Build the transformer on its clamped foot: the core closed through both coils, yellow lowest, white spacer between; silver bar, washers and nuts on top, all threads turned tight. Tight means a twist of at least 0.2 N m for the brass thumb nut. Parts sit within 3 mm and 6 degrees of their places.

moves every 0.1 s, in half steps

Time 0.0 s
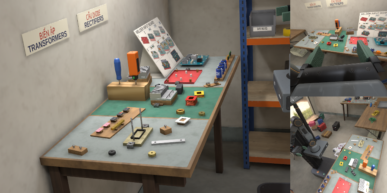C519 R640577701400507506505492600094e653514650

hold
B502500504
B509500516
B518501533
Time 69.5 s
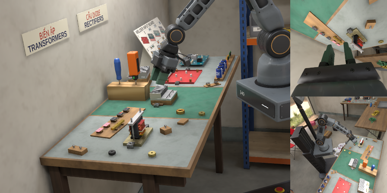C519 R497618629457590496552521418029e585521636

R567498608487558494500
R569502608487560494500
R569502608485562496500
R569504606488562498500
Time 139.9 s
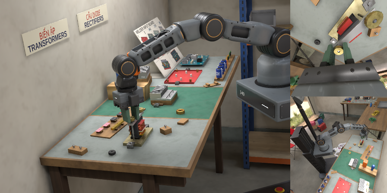C519 R471635582500600501590499545026e548566611

R498500498500616502500
R498500498500616500500
R496500499500616502500
R496500499500616502500
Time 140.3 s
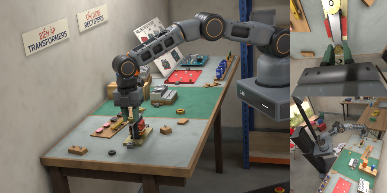C519 R471635582500600501593500464026e548566611

R496500499500616502500
R496500499500616502500
R496500499500616502500
R496500499500616502500
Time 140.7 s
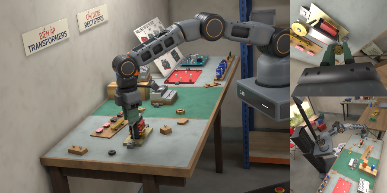C519 R472635582501600500537500407026e548566611

R496500499500616502500
R496500499500616502500
R496500499500616502500
R496500499500616502500
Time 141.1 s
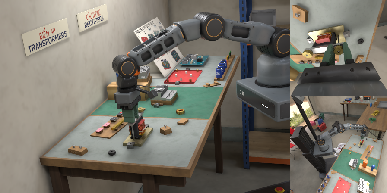C519 R472635582501600500466500406026e548566611

R496500501500616502500
R496500501500616502500
R496500501500616502500
R496500501500616502500
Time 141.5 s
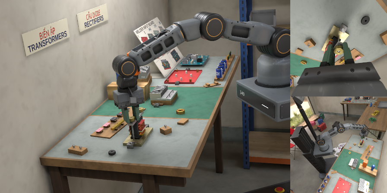C519 R471635582500600500404500472026e548566611

R496500501500608500523
R498500500500572500500
R498500500502526502500
R500500500502464502500
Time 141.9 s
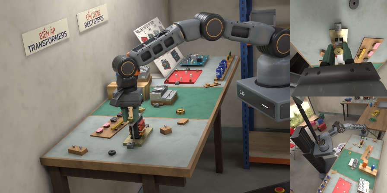C519 R471635582500600500403500523026e548566611

R500500500500414500500
R500500500500390500500
R500500500500386500500
R500500500500384500500
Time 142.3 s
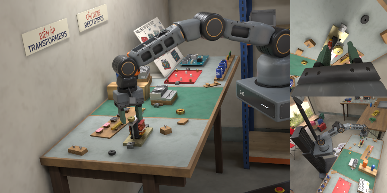C519 R471636582500600500411500454049e548565611

R500500500500384500500
R500500500500386500500
R500498500500386500500
R500498500500386500500
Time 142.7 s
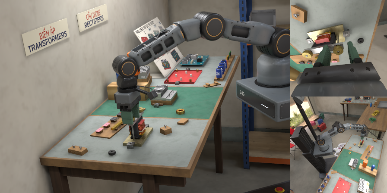C519 R471636581500600500474500403049e548565611

R500500500502386500500
R500500500502384500500
R500500500500384498500
R500500502500386498500
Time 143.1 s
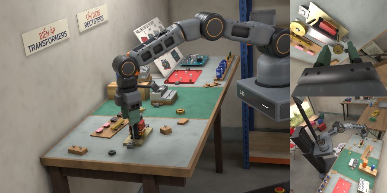C519 R471635581500600500555500416049e548566611

R500500502500386500500
R500500500500386500500
R500500500500386500500
R500500500500384500500
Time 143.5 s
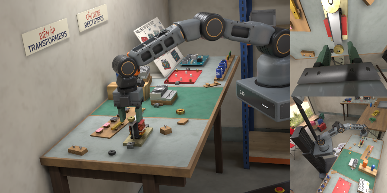C519 R471635582500600500599500484049e548566611

R500500500500384500470
R500500500500386500500
R500500500500394500500
R500500500500432500500
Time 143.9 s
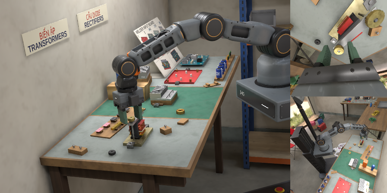C519 R471636582500600500580500561048e548566611

R500500500500474500500
hold
R500500500500500500500
hold
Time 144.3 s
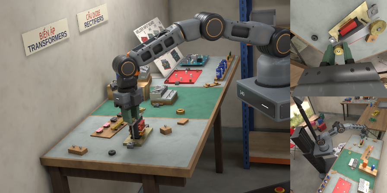C519 R471636582500600500572500570026e548566611

hold
R498500498500546500500
R498500498500592500490
R498500498500614502500
